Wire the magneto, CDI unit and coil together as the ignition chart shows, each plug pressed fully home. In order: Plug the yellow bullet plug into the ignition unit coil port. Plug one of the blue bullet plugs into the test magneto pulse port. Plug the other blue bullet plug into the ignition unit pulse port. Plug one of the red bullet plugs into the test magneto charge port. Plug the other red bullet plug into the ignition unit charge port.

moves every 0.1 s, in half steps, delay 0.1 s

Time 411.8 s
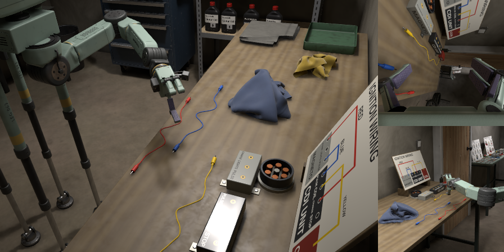C535 R484639466534529410507404472120e419618599

R512536493551522446500e529498478
R520530499547520447500e526496478
R525522502544516453500e524496479
R529516504539512456500e521498482
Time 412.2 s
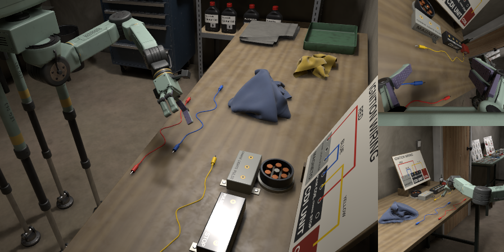C535 R487649464536550422459433438120e425617594

R534510506538510458500e520498483
R534504506533508462500e519496482
R532500507530506467500e517498483
R529498507527504470500e516500484
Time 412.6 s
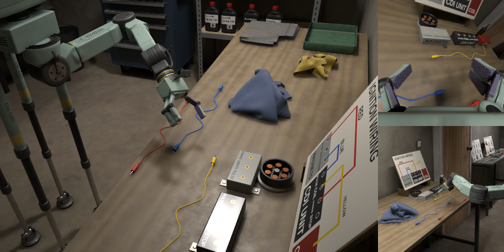C535 R495651466547557433438468428120e429617590

R526494507522504473500e512500487
R522492505519502479500e511502491
R518494506516502481500e509504489
R514496504511502485500e506502492
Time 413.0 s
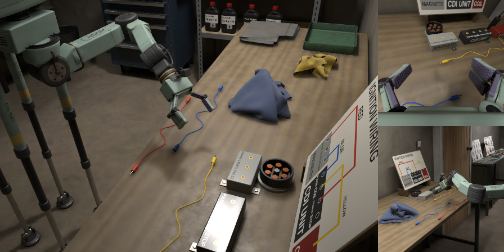C535 R500649467556558441432492427120e432617587

R510496502508500491500e505502496
R506496500e503498497
R503498500502500499500
hold
